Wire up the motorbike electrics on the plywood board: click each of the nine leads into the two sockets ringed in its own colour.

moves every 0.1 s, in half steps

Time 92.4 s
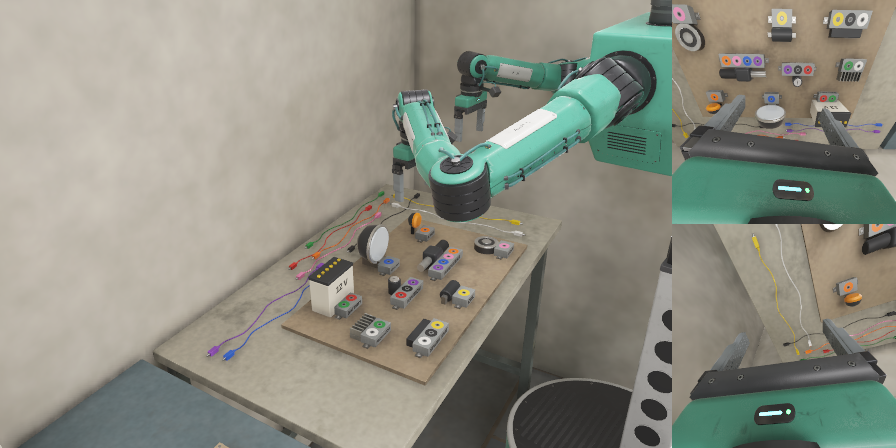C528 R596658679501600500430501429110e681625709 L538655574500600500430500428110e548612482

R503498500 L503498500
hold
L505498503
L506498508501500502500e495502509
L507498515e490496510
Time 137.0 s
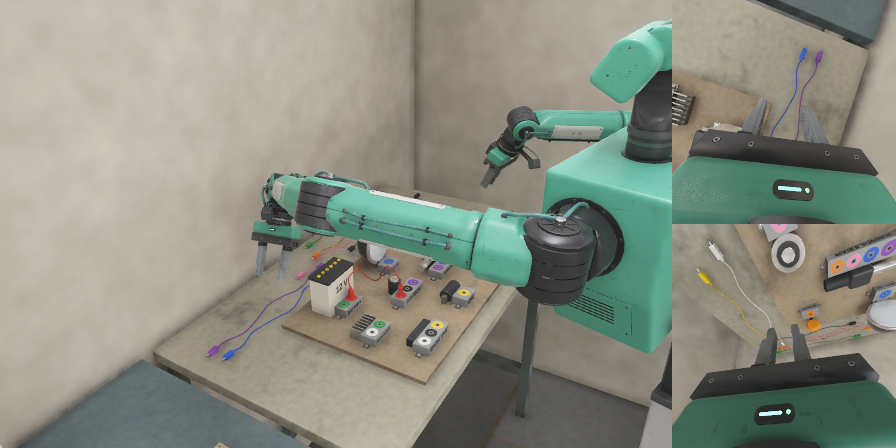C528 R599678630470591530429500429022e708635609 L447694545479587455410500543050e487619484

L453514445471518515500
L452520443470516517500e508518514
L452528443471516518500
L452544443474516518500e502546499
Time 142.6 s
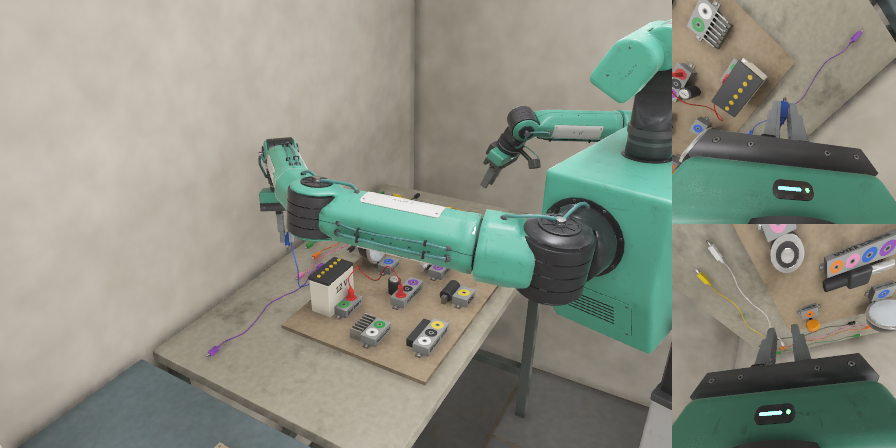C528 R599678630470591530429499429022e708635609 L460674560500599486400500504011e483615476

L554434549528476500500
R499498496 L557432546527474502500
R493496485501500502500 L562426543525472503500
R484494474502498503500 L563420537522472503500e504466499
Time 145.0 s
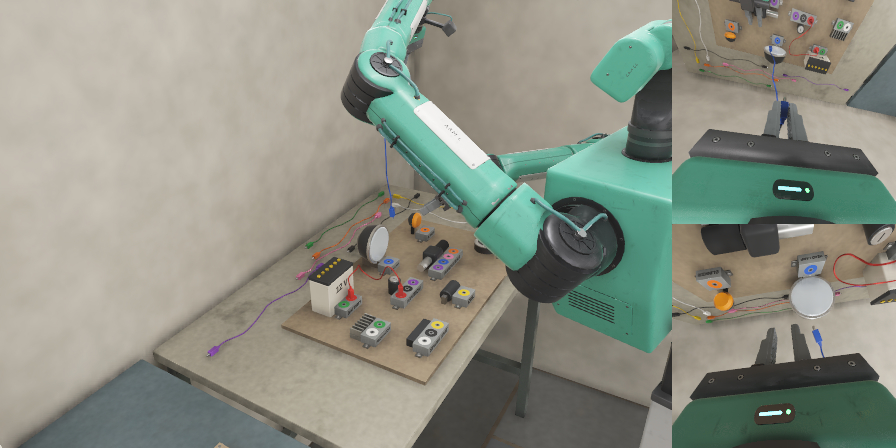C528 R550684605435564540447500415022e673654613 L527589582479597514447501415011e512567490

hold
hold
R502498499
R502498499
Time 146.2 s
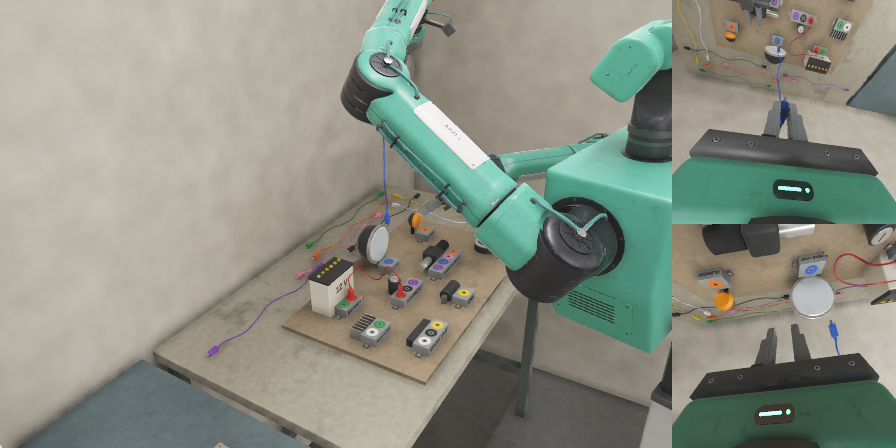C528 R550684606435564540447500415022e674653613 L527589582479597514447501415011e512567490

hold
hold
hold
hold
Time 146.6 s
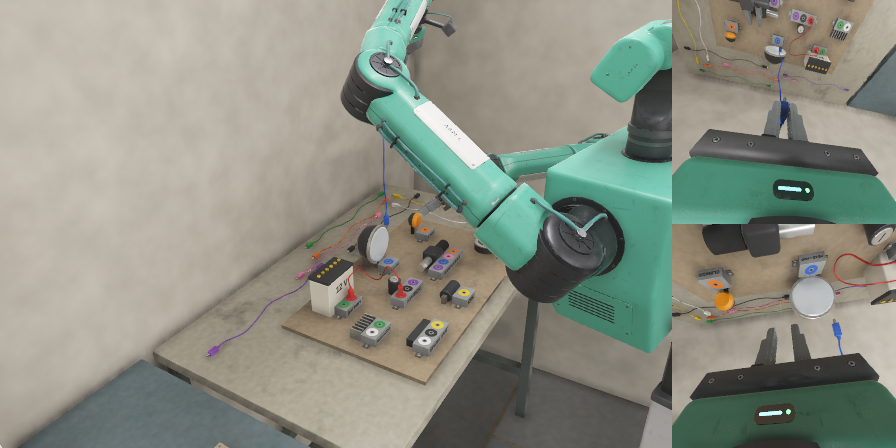C528 R550684606435564540447500415022e674653613 L527589582479597514447501415011e512567490

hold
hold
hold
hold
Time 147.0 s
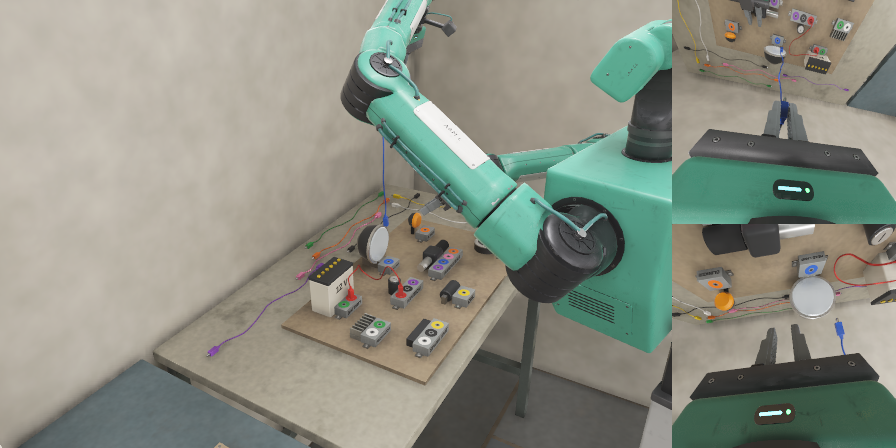C528 R550684606435564540447500415022e674653613 L527589582479597514447501415011e512567490

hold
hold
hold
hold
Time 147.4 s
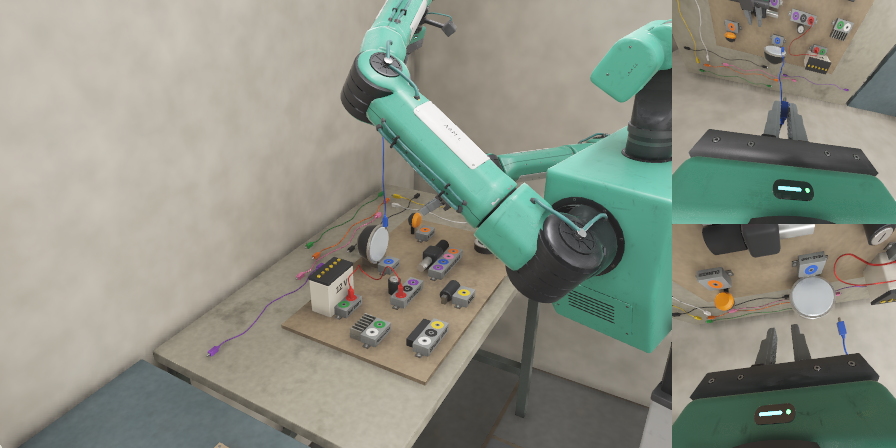C528 R550684606435564540447500415022e674653613 L527589582479597514447501415011e512567490

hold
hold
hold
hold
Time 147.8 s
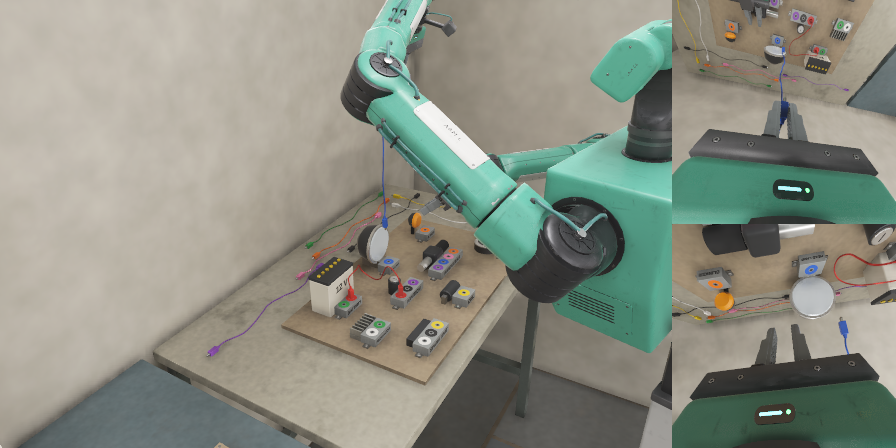C528 R550684606435564540447500415022e674653613 L527589582479597514447501415011e512567490

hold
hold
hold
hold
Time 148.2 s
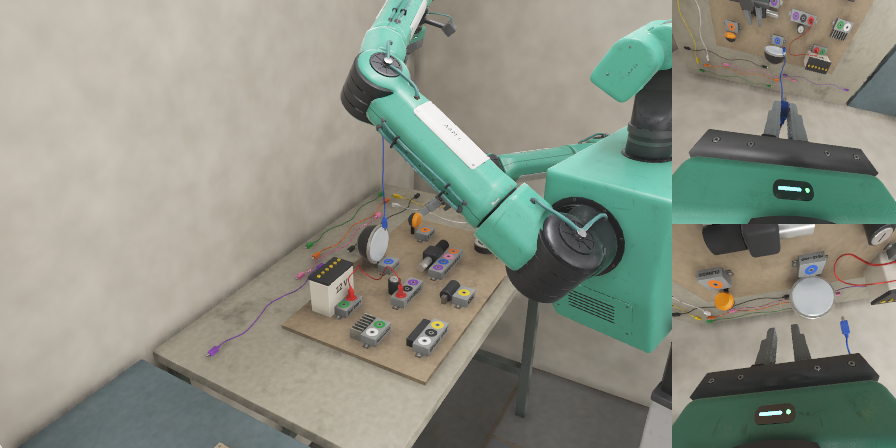C528 R550684606435564540447500415022e674653613 L527589582479597514447501415011e512567490

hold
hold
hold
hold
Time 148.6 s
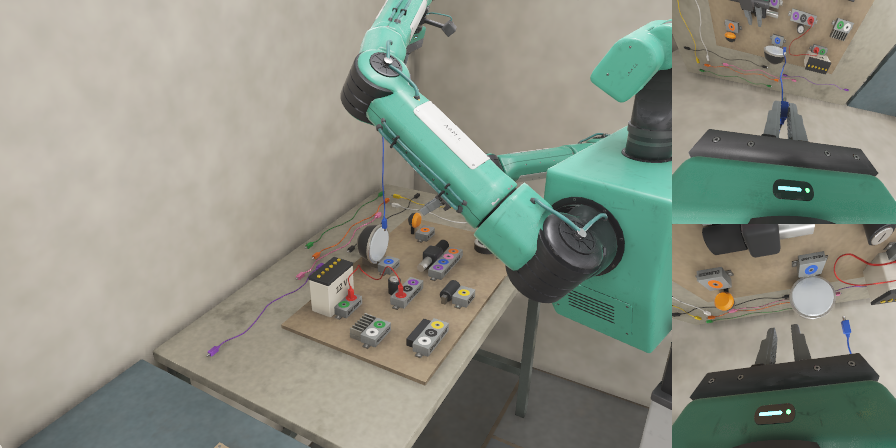C528 R550684606435564540447500415022e674653613 L527589582479597514447501415011e512567490

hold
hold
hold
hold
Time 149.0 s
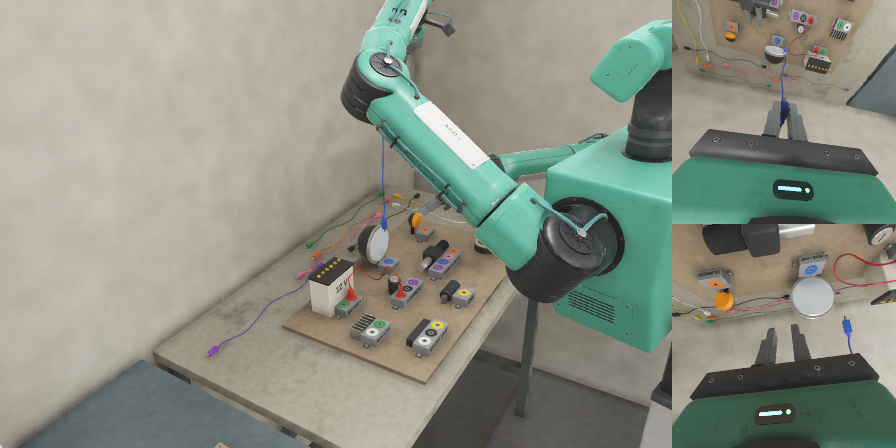C528 R550684606435564540447500415022e674653613 L527589582479597514447501415011e512567490

R489498483499498498520
R477498468497496493500
R464500452496496488500
R457502443493494485500 L499498496
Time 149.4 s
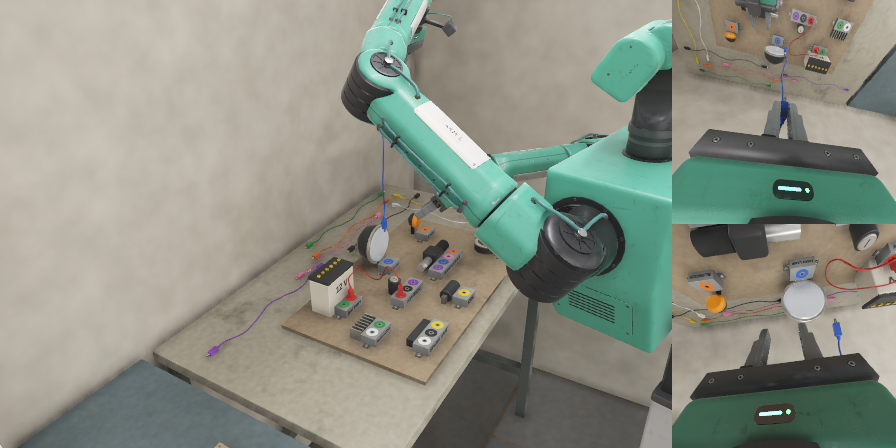C528 R546684600437568537449500414042e666654613 L527589582479597514447501415011e512567490

R452502436492494483500
R449500436492494483500
R442500444492494483500
R437500456492494486500
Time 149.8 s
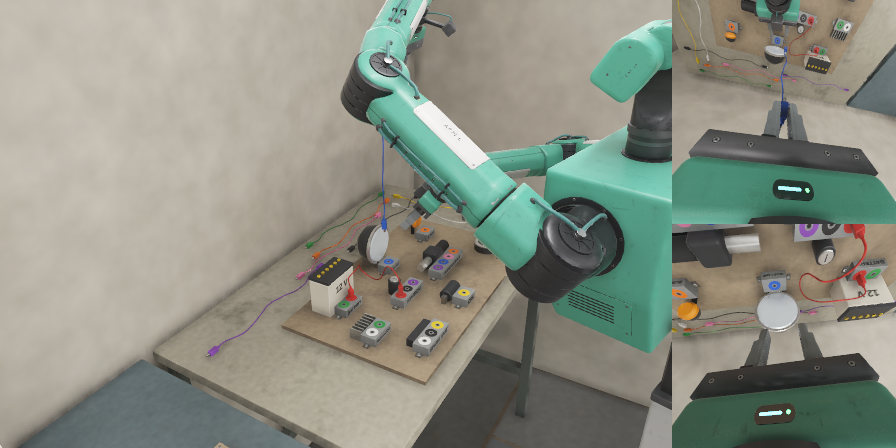C528 R534685588444578530453500412042e647652612 L527589582479597514447501415011e512567491

R440498479495496491500
R448498498
R462498507
R476498509
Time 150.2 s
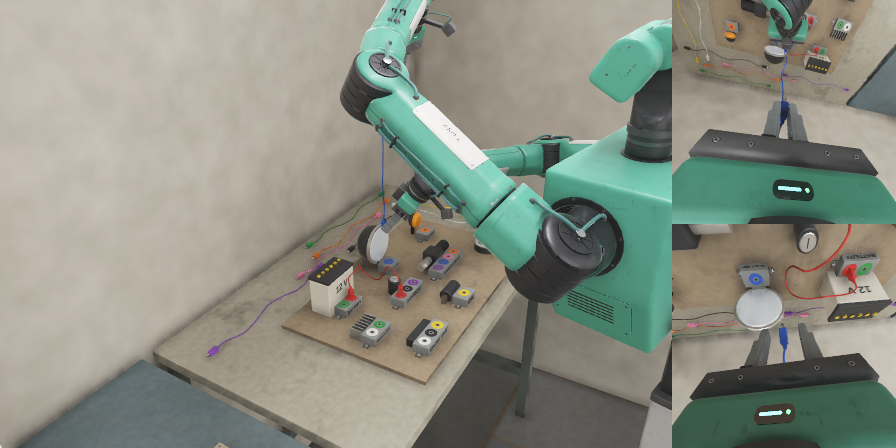C528 R523685587447581527455500411042e636651609 L527589582479597514447501415011e512567490

R489498506
hold
hold
hold
hold
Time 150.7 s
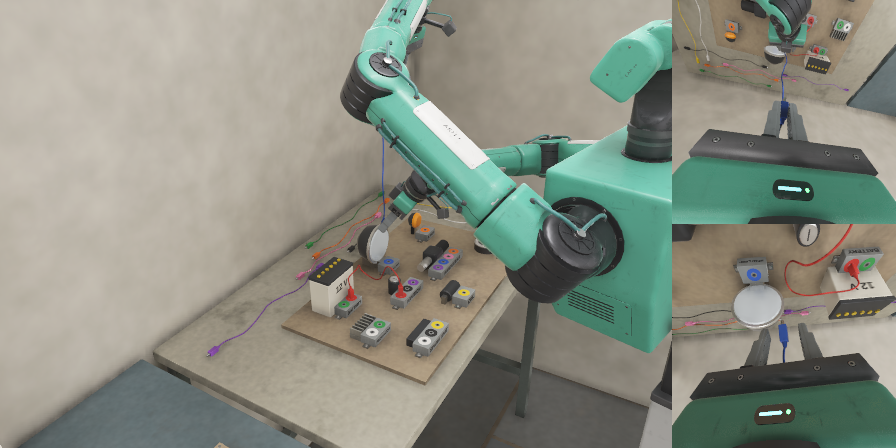C528 R521685588447580527455500411042e635651609 L527589582479597514447501415011e512567490

R494498502499492498494
R491498505499484498482
R494498505500486500500
hold
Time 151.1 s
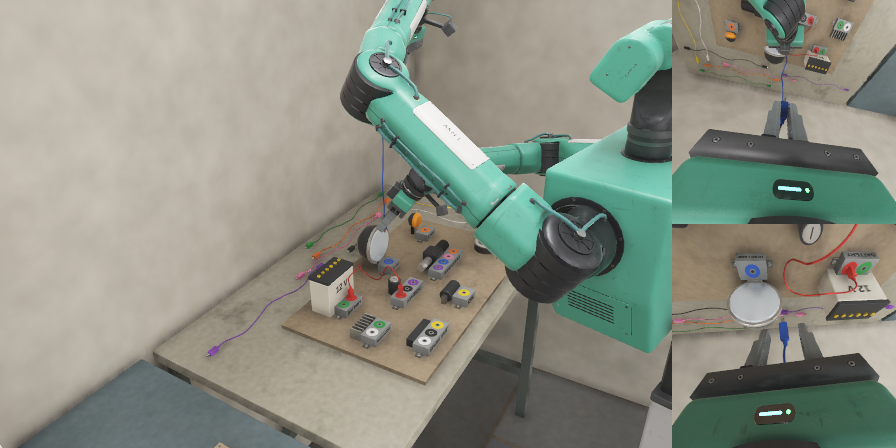C528 R520685589446581522462500408042e636650609 L527589582479597514447501415011e512567490

R502498499500500500500
hold
hold
R500498497500500500476
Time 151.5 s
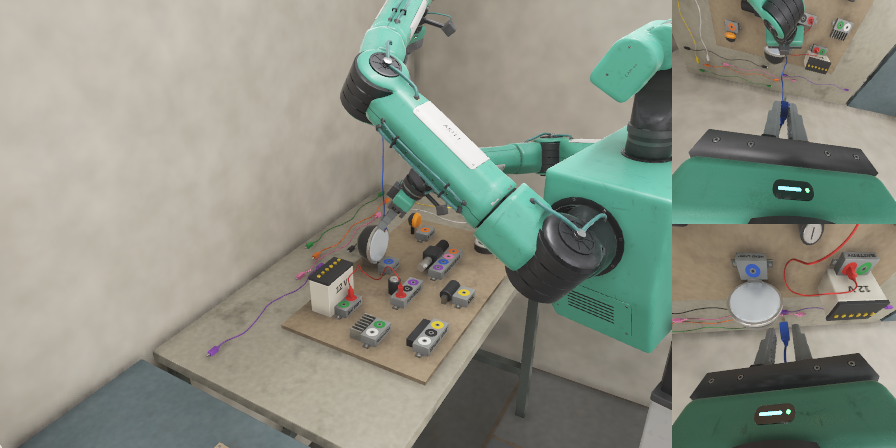C528 R520685589446581522462500408024e636650609 L527589582479597514447501415011e512567490

hold
hold
hold
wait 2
R524490501 L507516509500504503500
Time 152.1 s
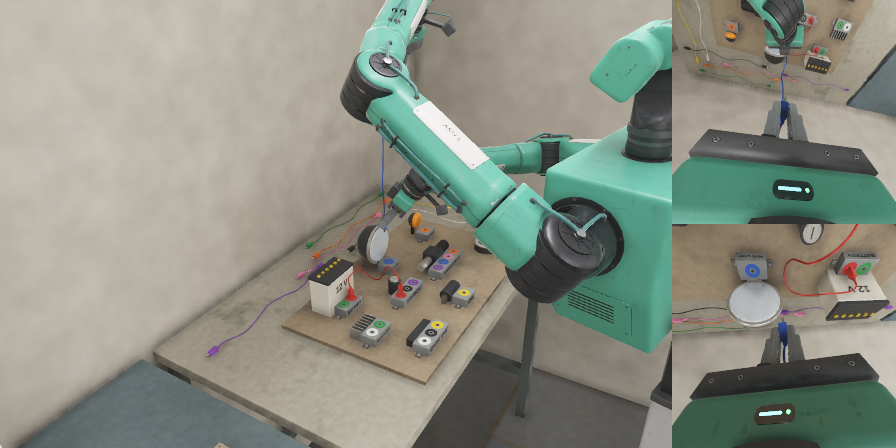C528 R520685589446581522462500408011e636650609 L527589582479597514447501415011e512567490

R548480505501498502500 L514536524499508506500
R573470511500496503500 L522558541503510507500
R589464516500496503500 L527570550506514508500
R599460515502496503500 L528578554506516508500e510536538
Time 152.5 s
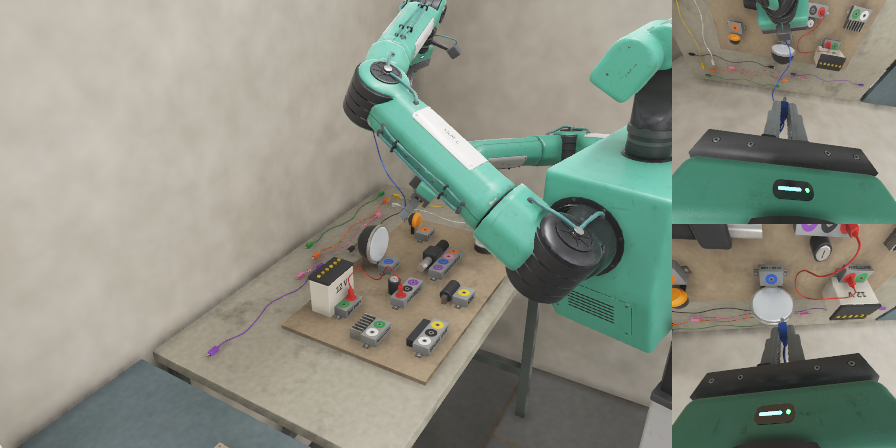C528 R534680591444580521464499407011e650647613 L531600590476595518441500419011e512572496

R601462514502494503500 L529580556506516508500e514536540
R604474514501494502500 L529582556506518508500e514540543
R602494516501496502500 L528582557508518507500e514542543
R578538512501496502500 L525582557508516507500
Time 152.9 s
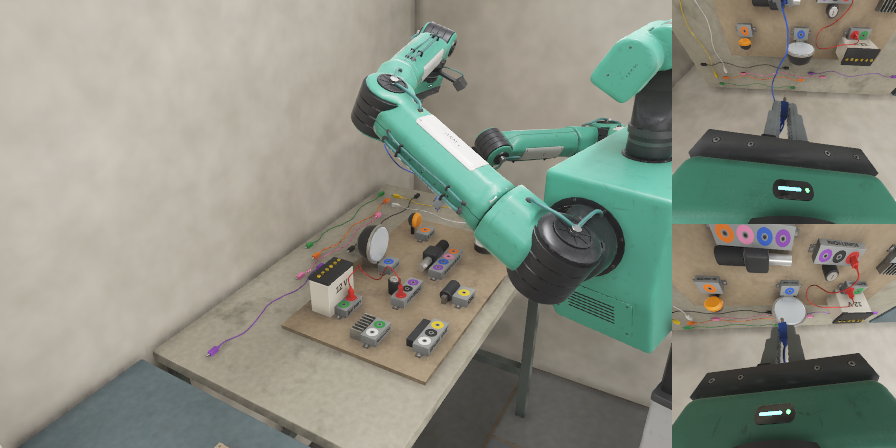C528 R556675594441578520467500406011e674644616 L538619603473593525431499427011e516580504

R549576507 L525578554508516507500
R522600503 L522574549507516505500
R506604498 L518562542507514505500
R499600496 L515544529505510503500
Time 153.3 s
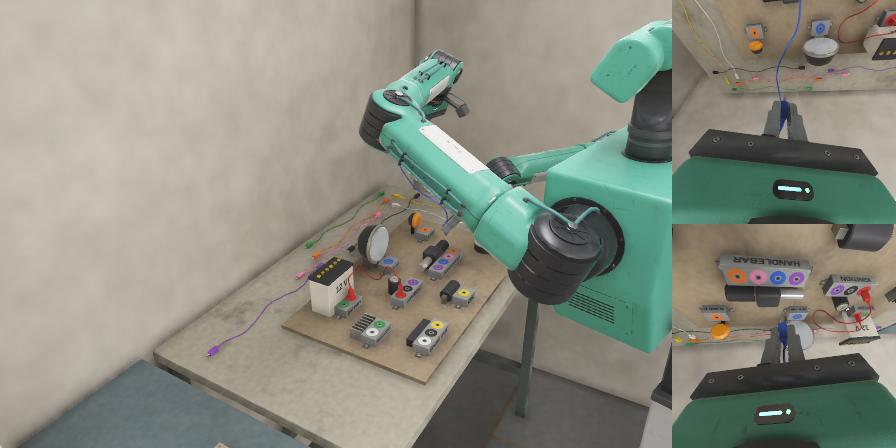C528 R563695595441578520468500405011e683652612 L543635614472591532423499436011e519589512

R499584496 L511526517504506502500
R502558496 L507510505
R500536497 L502502499
R500518497
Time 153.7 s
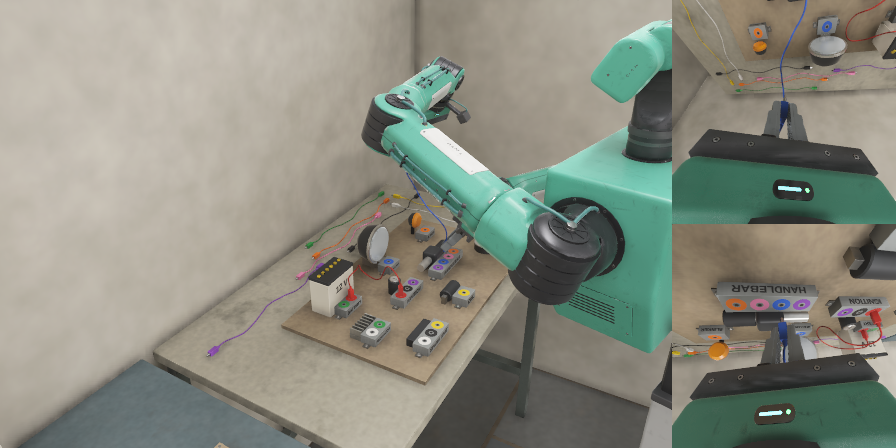C528 R563709595441578520468500405011e684658610 L544639617472590534422500438011e520591514

hold
R500500497
hold
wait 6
R502512496 L499498496
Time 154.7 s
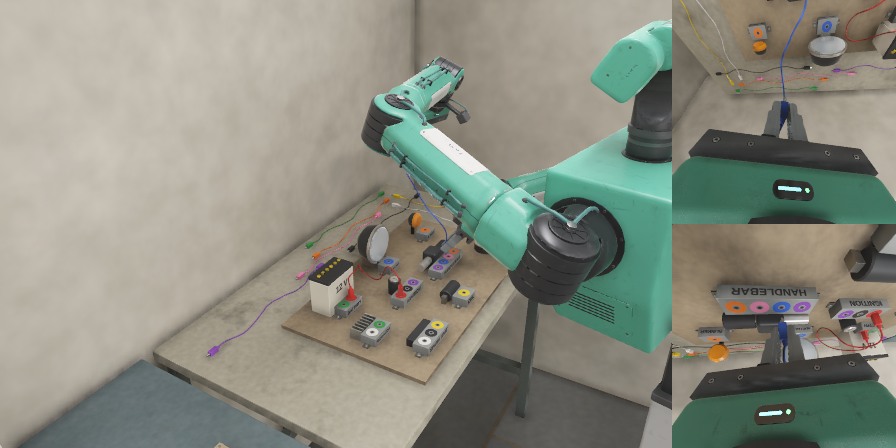C528 R563710595441578520468500405011e684659610 L544639617472590534422500438011e520591514

R501526494
R492528499
R484522502
R490518500
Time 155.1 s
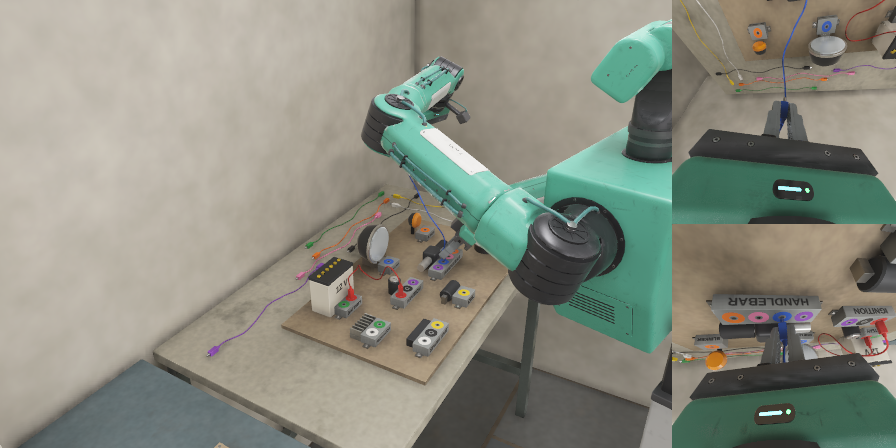C528 R562715595441578520468500405011e682661609 L544639617472590534422500438011e520592513

R499514498501500502500
R499512498 L499498496
hold
R499508498499500498500
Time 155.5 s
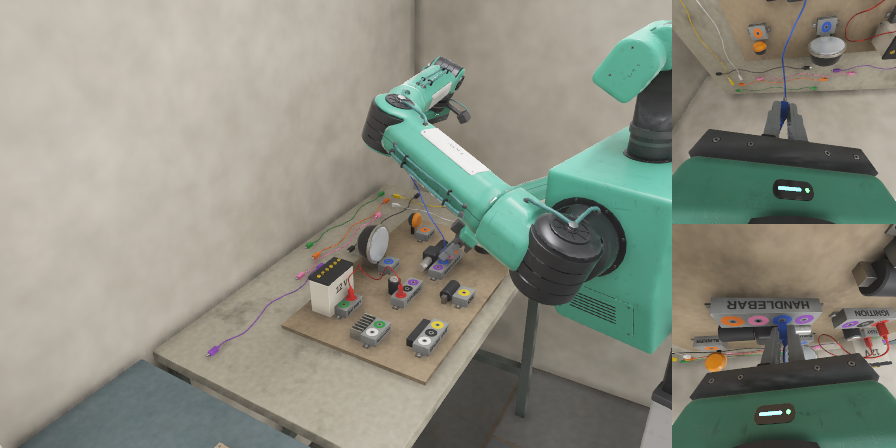C528 R562716595440577520469500405011e683662609 L544638617472590534422500438011e520592513

hold
hold
R499520498
R498530497
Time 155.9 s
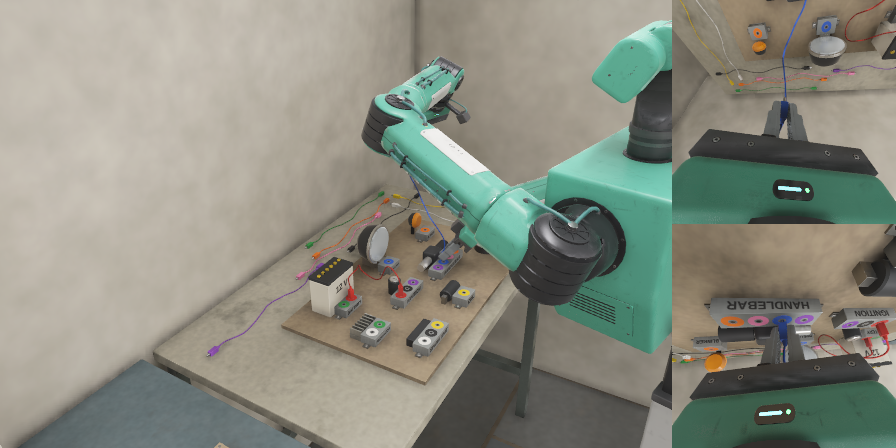C528 R562717595440577520469500405011e683662609 L544638617472590534422500438011e520592513

R498528497
hold
hold
R499508496
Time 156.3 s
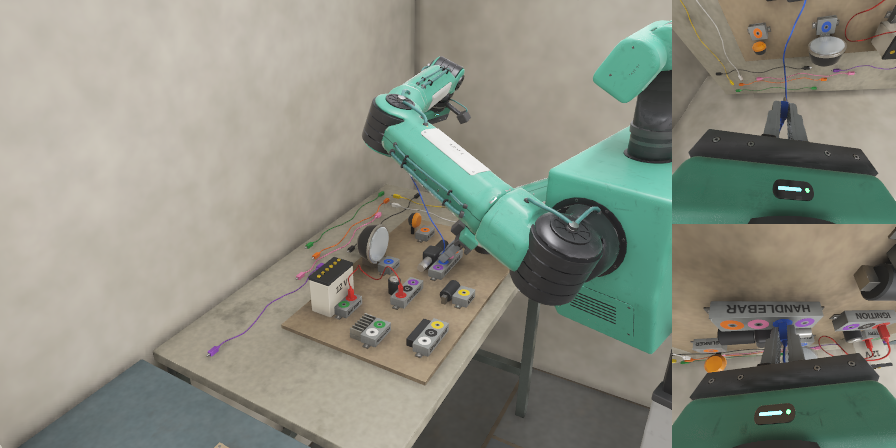C528 R561718595440577520469500405011e683663608 L544638617472590534422500438011e520592513

R499498496
R499496496
hold
hold
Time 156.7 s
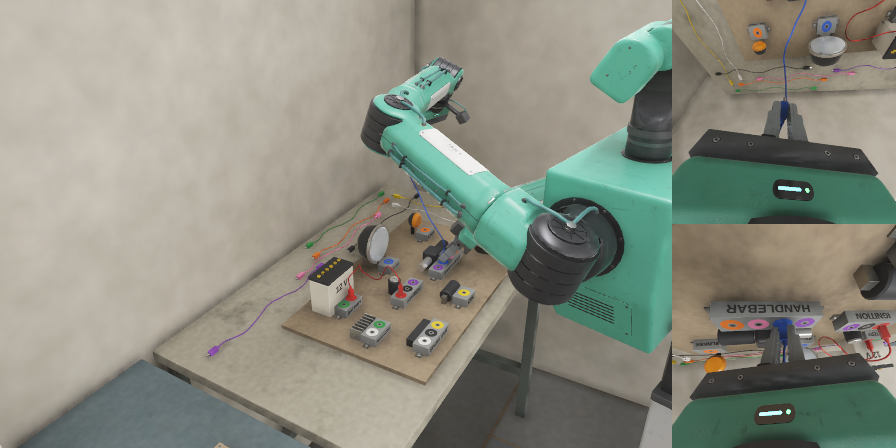C528 R561718595441578520469500405011e682663609 L544639617472590534422500438011e520592513

hold
hold
R499496496500500500511
hold
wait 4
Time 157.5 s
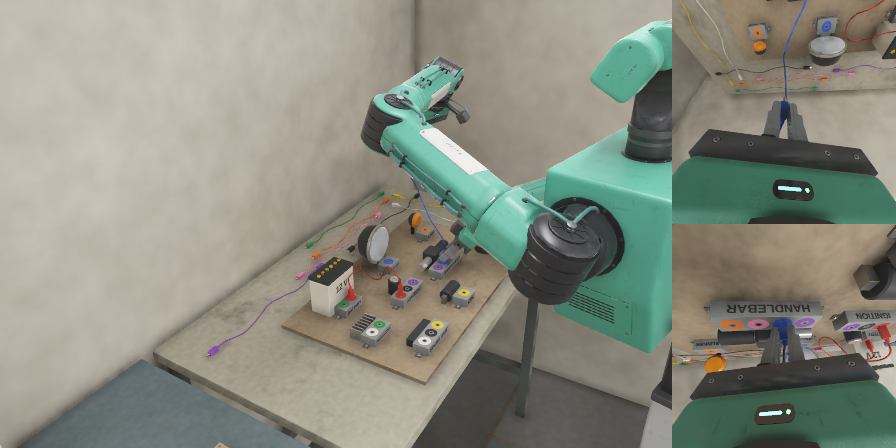C528 R561718595441578520468500405017e682663609 L544639617472590534422500438011e520591513

R500496497
hold
R502496499 L499502498
R512482496 L495516504501500502500e504506505
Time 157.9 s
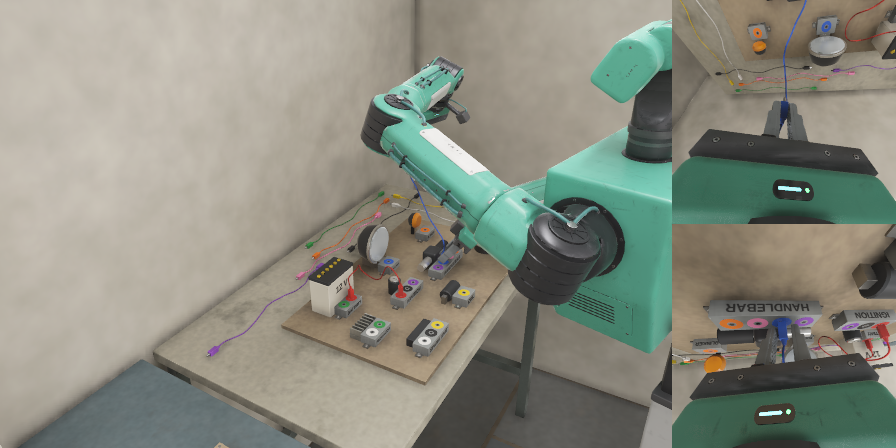C528 R561717595441578520468500405022e682662609 L544639617472590534422500438011e520592513

R523462494 L491534507504500502500
R537444496500500497500 L487552513505500503500
R548432503498500494500 L482566517505500503500
R557428513497502490500 L477578519505500503500
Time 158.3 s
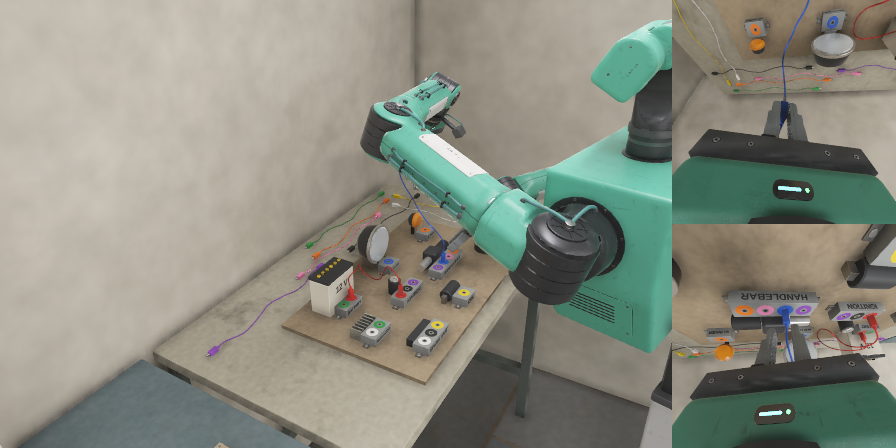C528 R569706595442579519468500405022e689655610 L541649620471588537422500438011e519597515

R562428523496502485500 L473588514507500505500e496548511
R562428533495502484500 L473592501508502507500e487546503
R562432540495502484500 L475590484507502505500e477544493
R560436547496502485500 L476584460507500505500e466536483
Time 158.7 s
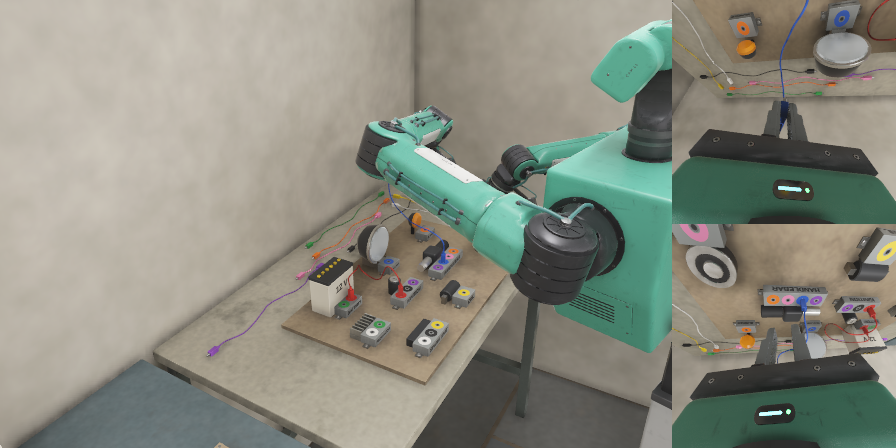C528 R581693601450585517467500406022e700643611 L536667622468586540421500438011e516606515

R554442552497502490500 L478574441505500503500e457522468
R545450553498502491500 L480560424504500502500
R536460548498502494500 L482552417502500503500
R524472537499502496500 L483558418502500503500
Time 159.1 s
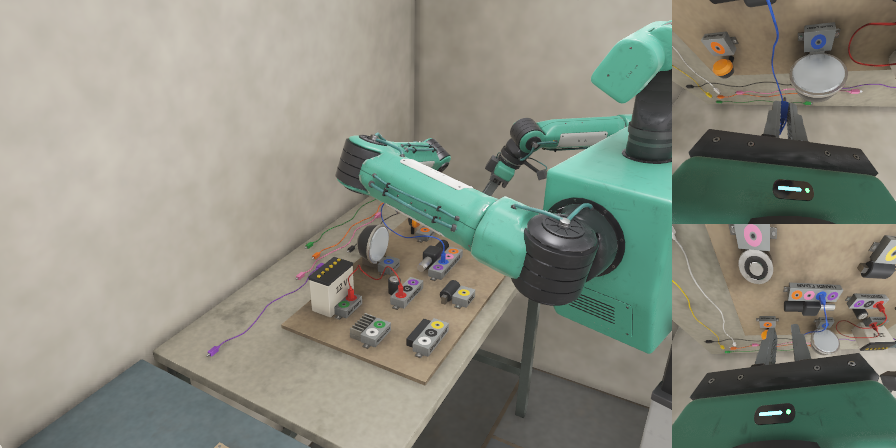C528 R592681613457589515465500406022e709635608 L531683608465583544421500438011e505609507

R516482523 L482568430
R507490509 L483574453e479538483
L483578473501500502500e492542496
L487570490e498540501
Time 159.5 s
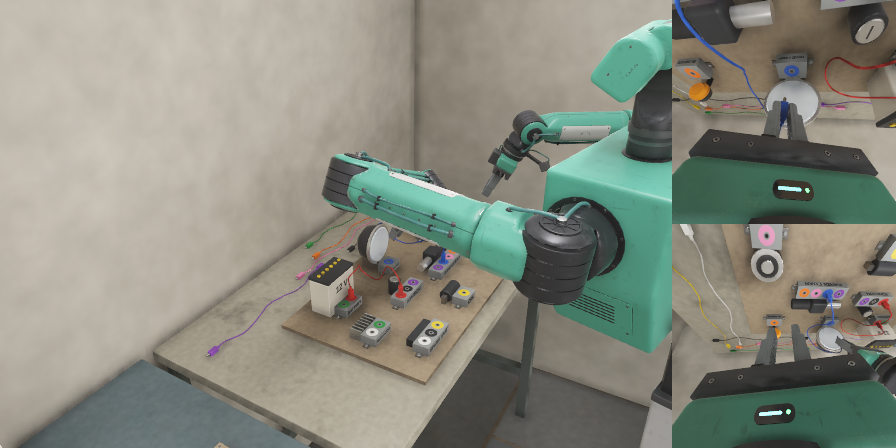C528 R595679617458589516465500406022e711634607 L527700597464582545421500438011e499616502

L490556500e503540507
L493538503e505530509
L494524502e506520508
L497512500
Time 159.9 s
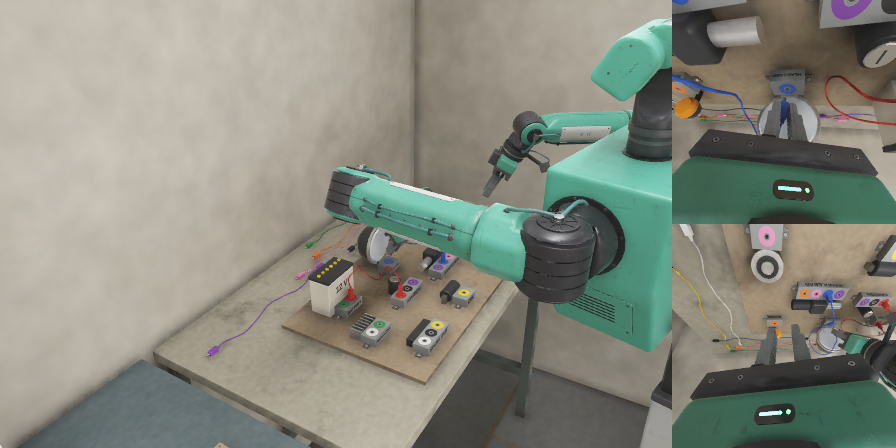C528 R595679616458589516465500406022e711634607 L526709598464582545421500438011e500623503

hold
hold
hold
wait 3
R499498498
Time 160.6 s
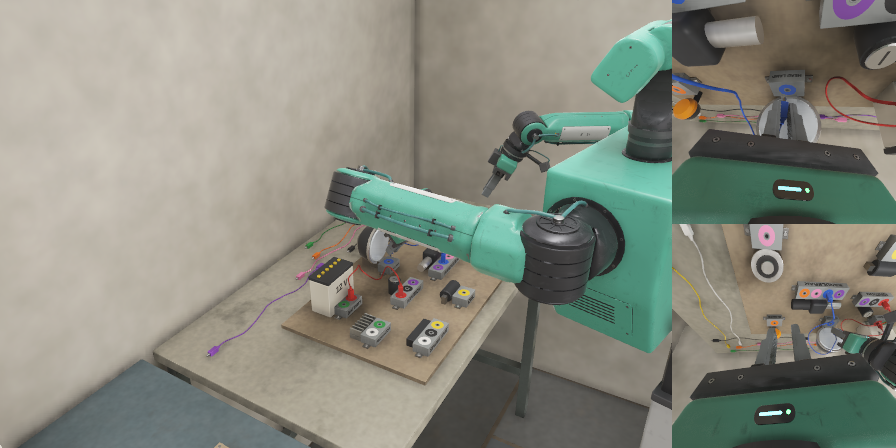C528 R595679616458589516465500406022e711634607 L525710598464582545421500438011e500623503

hold
hold
hold
L498510494
L497522493502500499500
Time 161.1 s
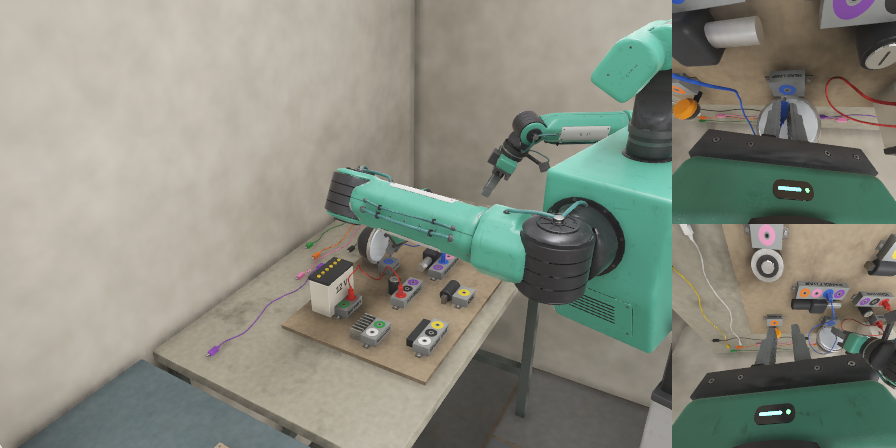C528 R595679617458589516465500406022e710634608 L525710598464582545421500438011e500623503

L492526499
L489522509
L495516507
L499514498
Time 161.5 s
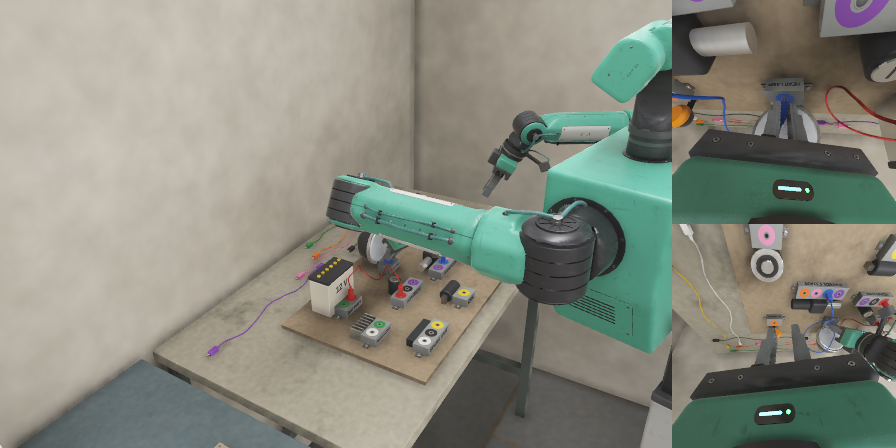C528 R595679616458589516465500406022e710634608 L524715599465582545421500438011e501627503

L499514498
hold
hold
hold
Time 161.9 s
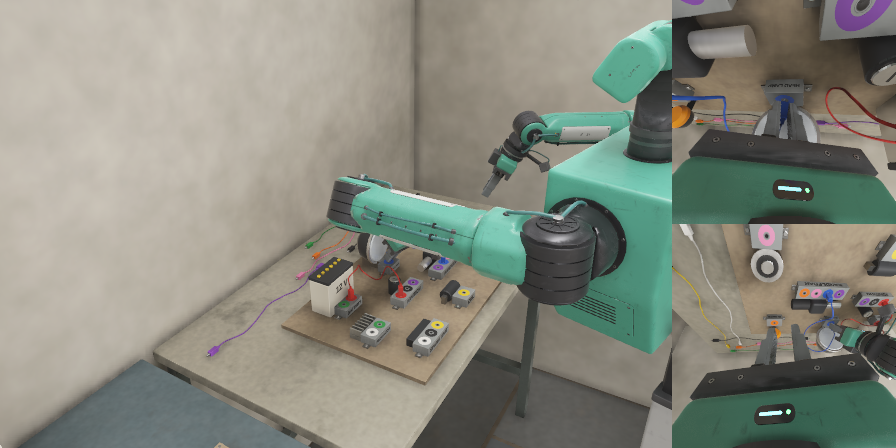C528 R595679616458589516465500406022e710634608 L524715599464581546421500438011e501628503

L499522498
L500530497e507516505
L500530497e507514505
L500522497
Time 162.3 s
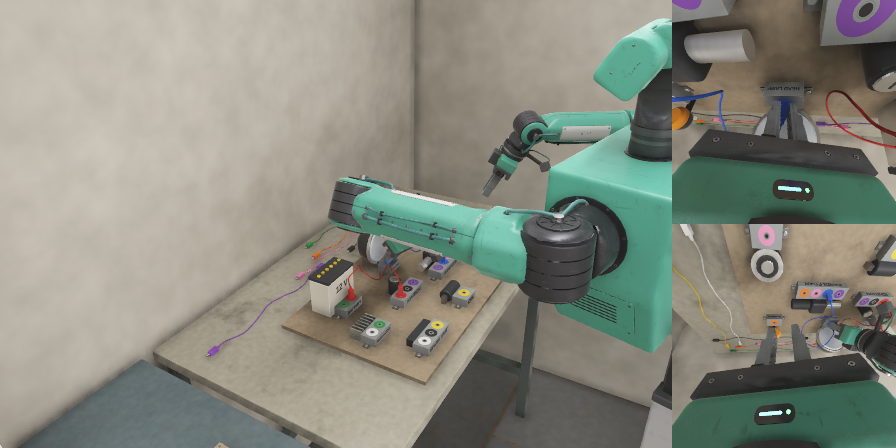C528 R595679616458589516465500406022e710634608 L524717599464581547421500438011e501628504

hold
hold
L500510497
L499500498
L499496498
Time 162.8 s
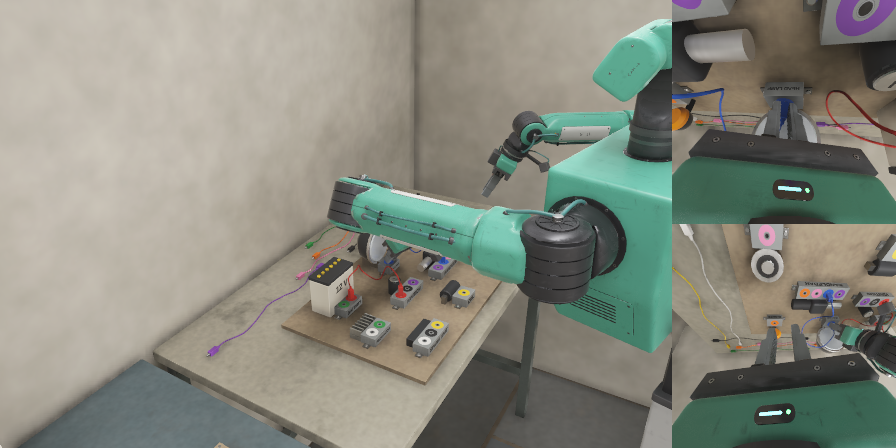C528 R595679617458589516465500406022e710634608 L524717599464581546421500438011e501628503

hold
R501496494
hold
L500496497500500500511
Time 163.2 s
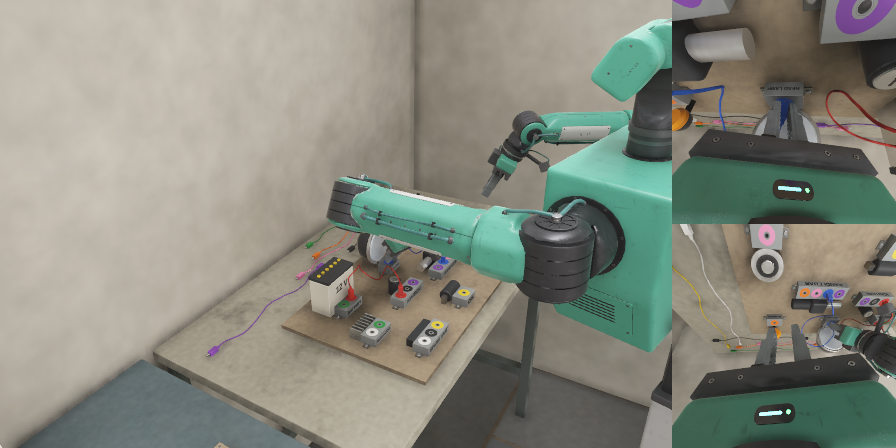C528 R595679617458589516465500406022e710634608 L524717599465582545421500438011e501628503

hold
hold
hold
R499498498500502500500 L502496496
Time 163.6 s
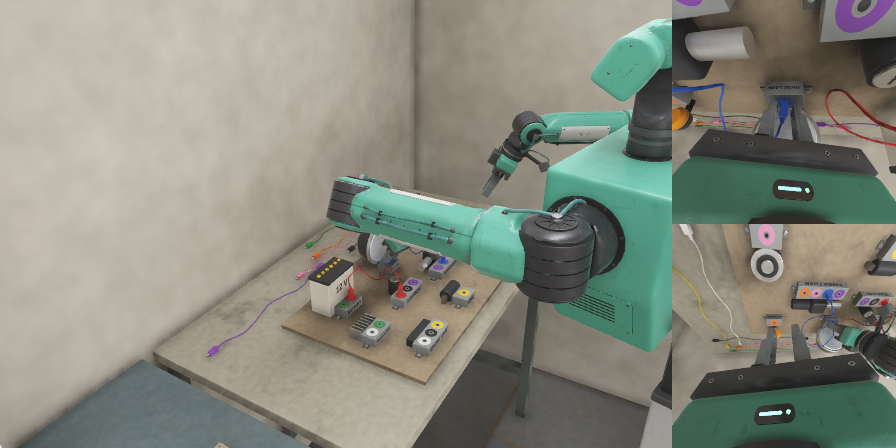C528 R595679617458589516465500406022e710634608 L524716599465582545421500438022e501628503

R490494516499506498500 L507478489
R480488536500510497500 L514454479e492470493
R470482555499514496500 L517428473496500495500
R464478570499516496500 L514412473491500492500e489442486
